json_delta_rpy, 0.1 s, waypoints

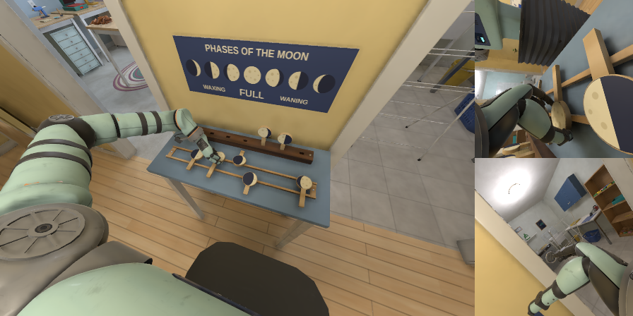R 483 -224 1317, 80 59 -5, 59 -81 -3, 81, tips 13 -10 103, 18 89 104, 3 90 105. L 470 259 821, 37 -36 -86, 70 72 0, 33, tips 13 -7 104, 13 -70 106, 5 -37 60. Base. Head 20 46. Camera 138 28 1347, 54 23 -81, 34 -94 -5

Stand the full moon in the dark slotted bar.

{"right": {"position": {"x": -0.1, "y": -0.2, "z": 0.0}, "rotation": {"roll": 0.1, "pitch": 0.0, "yaw": -0.1}}, "left": {"position": {"x": 0.0, "y": 0.0, "z": 1.8}, "rotation": {"roll": -0.7, "pitch": 0.0, "yaw": 0.3}, "grip": 0.23, "thumb": {"thumb_x": 0.8, "thumb_y": -11.6, "thumb_z": -1.2}, "index": {"index_x": 0.8, "index_y": 11.9, "index_z": -1.2}, "middle": {"middle_x": 0.0, "middle_y": 0.0, "middle_z": -4.5}}, "base": {"forward": 0.6, "left": 0.0, "turn_left": 0.0}, "head": {"pan": -0.2, "tilt": -0.4}}
